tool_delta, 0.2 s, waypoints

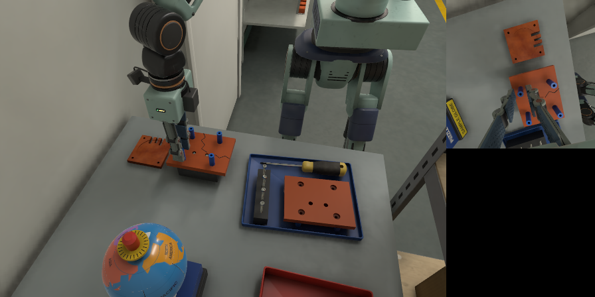R -112 497 445, -1 100 0, 25 1 97, 26. Base. Camera 589, -2 75 66, 100 3 0

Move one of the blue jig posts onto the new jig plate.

R500500502500500500500 B500500500
